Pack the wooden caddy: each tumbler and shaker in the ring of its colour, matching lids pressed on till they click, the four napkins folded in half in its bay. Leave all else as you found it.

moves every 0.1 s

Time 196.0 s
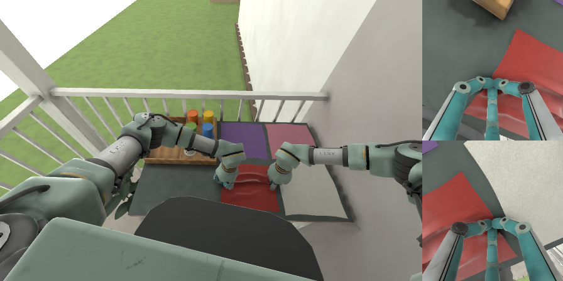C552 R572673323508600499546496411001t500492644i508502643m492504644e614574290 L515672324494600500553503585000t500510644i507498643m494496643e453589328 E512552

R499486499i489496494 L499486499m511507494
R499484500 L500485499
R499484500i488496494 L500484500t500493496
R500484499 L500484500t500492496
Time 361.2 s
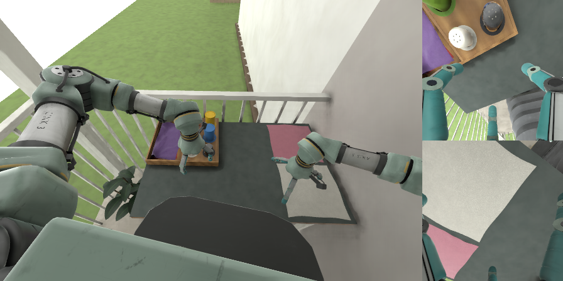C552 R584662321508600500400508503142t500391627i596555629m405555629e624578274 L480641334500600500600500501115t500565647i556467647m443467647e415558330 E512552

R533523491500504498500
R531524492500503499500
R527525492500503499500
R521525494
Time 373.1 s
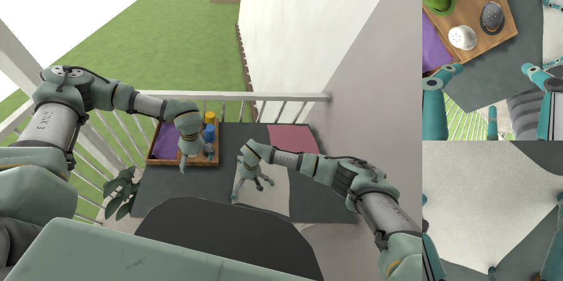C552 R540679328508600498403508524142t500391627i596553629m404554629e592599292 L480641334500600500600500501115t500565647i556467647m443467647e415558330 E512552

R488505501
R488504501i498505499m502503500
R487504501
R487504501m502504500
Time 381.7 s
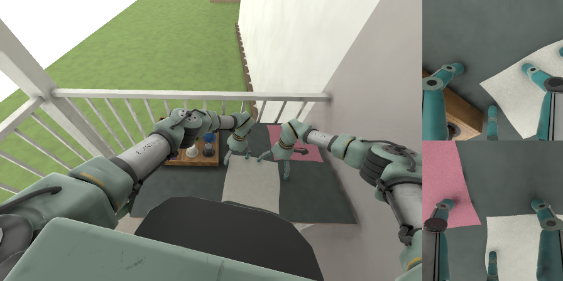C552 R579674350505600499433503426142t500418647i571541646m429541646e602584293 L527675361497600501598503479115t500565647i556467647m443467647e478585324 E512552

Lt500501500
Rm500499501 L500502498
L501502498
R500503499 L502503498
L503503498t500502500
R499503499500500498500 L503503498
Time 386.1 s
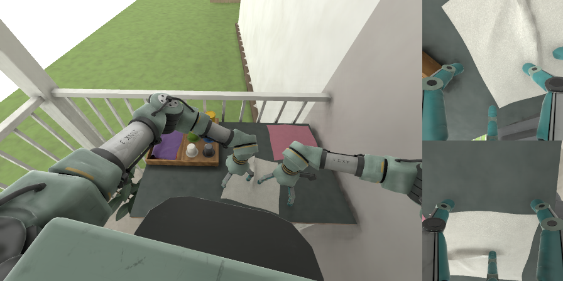C552 R572669318507600499432504427142t500419647i570540646m429541647e619581279 L523669329495600502597505477116t500566646i556467647m443467647e464577331 E512552

R491500461 L486500462500501500500
R491500461499501500500 L487500462
R491500462 L487501464
R492501464 L488502467499501501500
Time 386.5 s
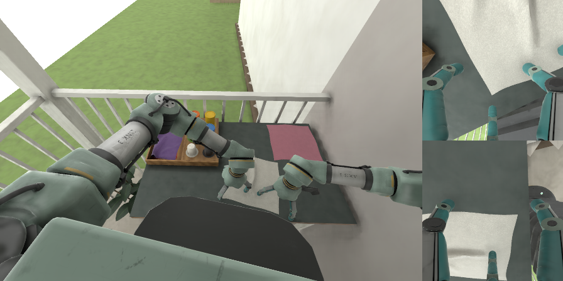C552 R569669303507600499431504428142t500419647i570540646m429541647e622583274 L518669315495600502597506476116t500566646i556467647m443467647e462578331 E512552

R494507473 L491507476
R496513484e500507496 L494513485
R498514493e498506499 L497514493500500500500
R499511498 L498511497
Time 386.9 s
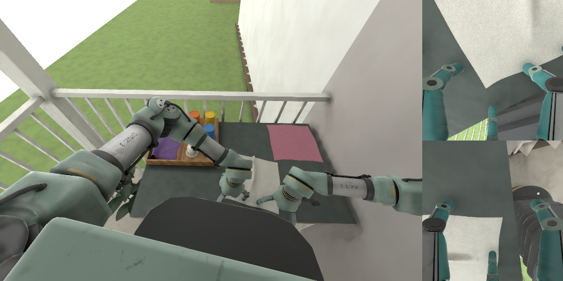C552 R568672296507600498431503428142t500419647i570540646m429541647e623585272 L516672309494600501597506475116t500566646i556467647m443467647e462581330 E512552

R500506499
hold
L500501499
hold
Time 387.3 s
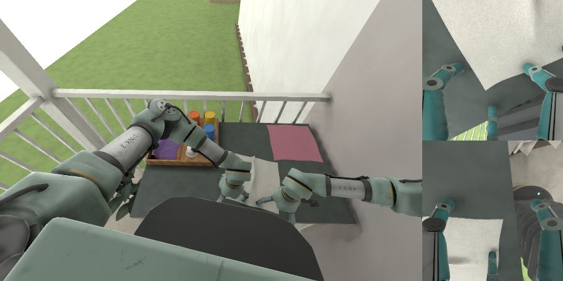C552 R568674296506600498431503428142t500419647i570540646m429540647e622586272 L516674308494600502597506476116t500566646i556467647m443467647e462582330 E512552

Rm501500500
hold
R499501499 L499501499
R499502499 L499502499
R499503499
Rm502501500 L499503500
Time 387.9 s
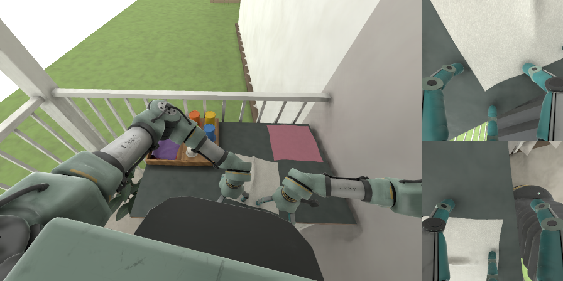C552 R568674296506600498431503428142t500419647i570540646m429540647e622586272 L516674308494600502597506476116t500566646i556467647m443467647e462582329 E512552

R500503499 L499503500t500499501
L499504500
hold
L499503500
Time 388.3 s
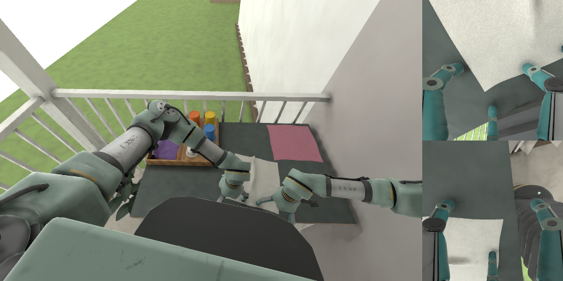C552 R568674296506600499431503428142t500419647i570540646m429541646e623587271 L516675309495600501597505475115t500566647i556467647m443467647e461583330 E512552

L499502500
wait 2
R500503499 Lt500499500
L500502499
Rm502500501 L501502499
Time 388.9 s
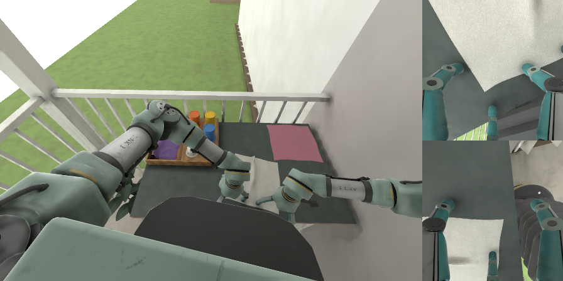C552 R568674296505600499431503428142t500419647i570540646m429541646e623587271 L516674309496600501597505475115t500565647i556467647m443467647e461583330 E512552

R499502498 L502502499
L502502499
L503502499t500501500
R500503499 L503502499t500502500
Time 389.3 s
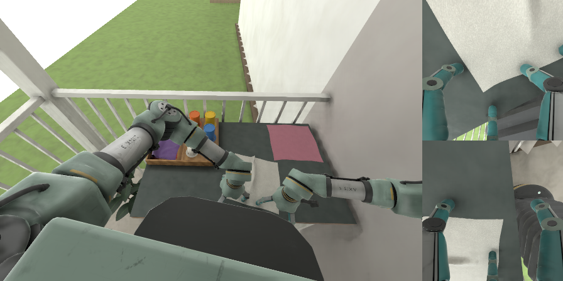C552 R568674296505600499431503428142t500419647i570540646m430540646e623587271 L517674308495600501597505475113t500562647i556467647m443467647e462583329 E512552

Rm502501501 L504502498t500504500
L504502498
R500502499 L504503498t500507500
L505503498t500508499
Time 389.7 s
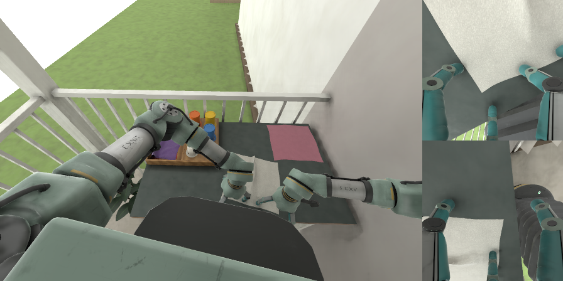C552 R568674296505600499431503428142t500419647i570540646m430541647e623587271 L518674308495600501597505476111t500560647i556467647m443467647e463583329 E512552

Rm501500501 L505503498t500509499
R500503498 L505502498t500510499
L505502498t500510499
L505502498t500509499
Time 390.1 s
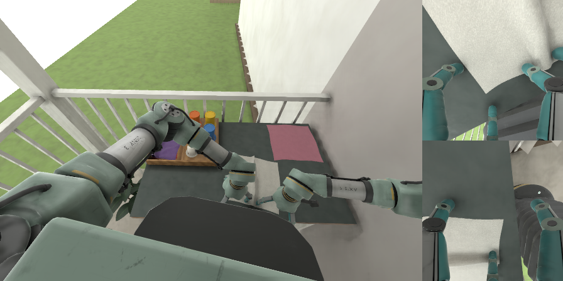C552 R568674296505600499431503428142t500419647i570540646m429541647e623586271 L520674308495600501597505476116t500567646i556467647m443467647e465583329 E512552

L504502498t500507499
R499502499 L504502498
L504502498t500504500
L504502498t500502500
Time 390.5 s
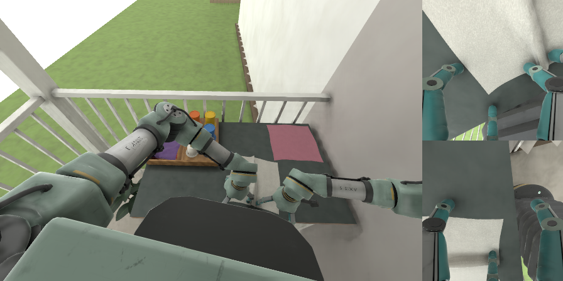C552 R568674296505600499431503428142t500419647i570540646m430541647e623587271 L521674307495600501597505476116t500567646i556467647m443467647e466583328 E512552

R500503499
L503503498
Lt500503500
L502502499
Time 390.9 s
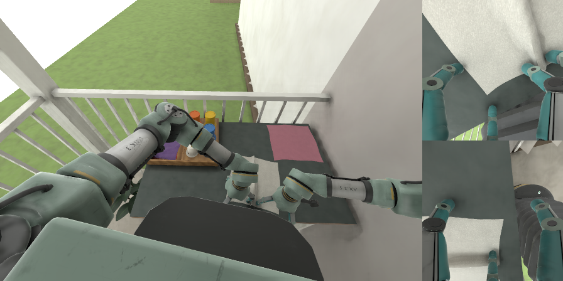C552 R568674296505600499431503428142t500419647i570540646m430541647e623587271 L522674307495600501597505476114t500564647i556467647m443467647e467583328 E512552

Rm500501500
R500502498 Lt500505499
Rm500500499
Lt500506499
hold
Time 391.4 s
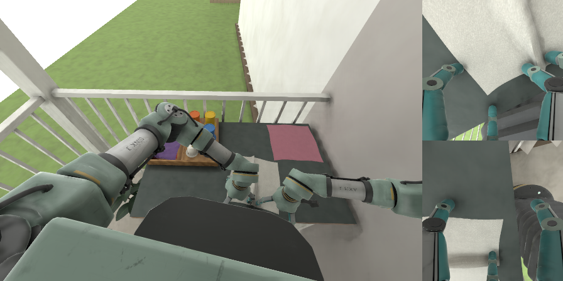C552 R568674296505600499431503428142t500419647i570540646m429540646e623587271 L522674307495600501597505476115t500565646i556467647m443467647e467583328 E512552

Rm501501500
R500501499 L500500499
R500500499m501501501 L499498499
R500497499 L498494499
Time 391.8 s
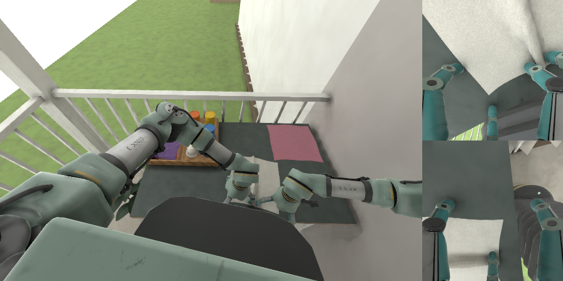C552 R568674296506600498431503428142t500419647i570540646m429541646e623586271 L522674307495600501597505476118t500569646i556467647m443467647e467583328 E512552

R500494499t500504500i496498500m506497501 L496489500t500495500i497502500m503502500
R500491499t500512499i489494500m511494500 L494483501t500485501i490506500m510506500
R500488500t500511500i489494500m510494500 L493479503t500485501i490506500m510506500
R500485500t500510500i490494500m509494500 L497480508501502500500t500490500i490506500m510506500
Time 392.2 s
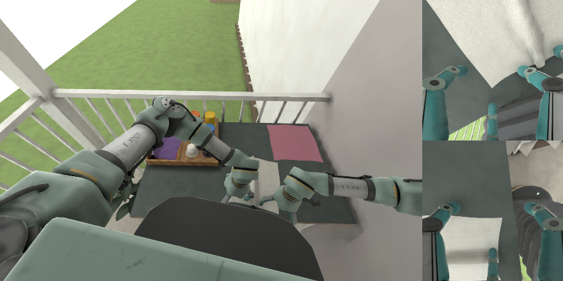C552 R568672296506600498431503428126t500429647i561535647m439536647e623585272 L521669307494600502597506476098t500558647i549472647m451472647e466579330 E512552

R500483500500501500500t500506500i490494500m510494500 L503482514502504500500t500495500i490506500m510506500
R497483499500502500500t500505500i490494500m510494500 L509488520503506499500t500497500i490506500m510506500
R494485500500504501500t500505500i490494500m509495500 L514493524504507499500t500495500i490506500m510506500
R490490500501506501500t500507500i490494500m510494500 L516497525505508499500t500493500i490506500m510506500
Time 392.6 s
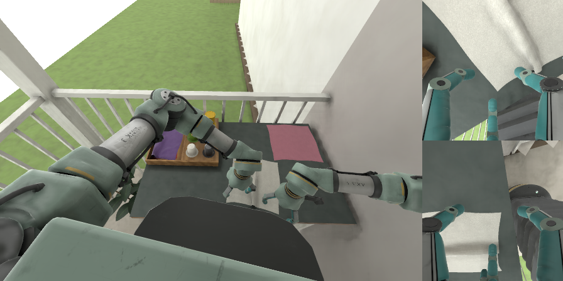C552 R567665296506600498429503430102t500437647i548528647m450529647e624582272 L524664315495600506595506469075t500551647i537479647m463479647e467574331 E512552

R487494501501508501500t500508500i490494500m510494500 L517498527505509499500t500490500i496502500m505502500
R485497500501510501500t500508500i490494500m510494500 L517498526505509499500t500488500i495502500m505503500
R484498501501510501500t500508500i490494500m510494500 L516498527505508499500t500495500i499501500m502501500
R483498500500510501500t500509500i490494500m510494500 L517498526505508499500t500492498i486508496m514508496
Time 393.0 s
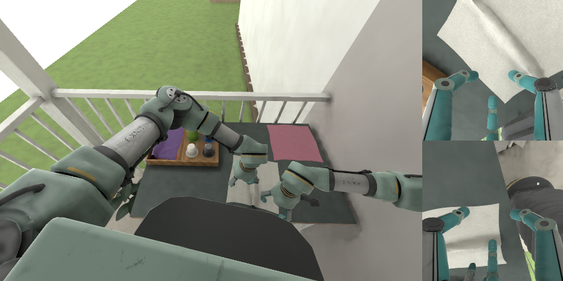C552 R562664297504600499421503438077t500447647i537521647m462522647e622584273 L530664325497599512591508460060t500540647i532482647m468482647e471572330 E512552

R483498500500510501500t500509500i496498500m505497500 L516498527505508499500t500496500i499501500m501501500
R483498501501510501500t500511500i495498500m505497500 L517498527505509498500t500490498i490506497m510506497
R483499501501510501500t500512500m504498500 L516498526505509498500t500499501i505497502m495497502
R483499501501510502500t500503500i494497499m506497499 L516498526505509499500
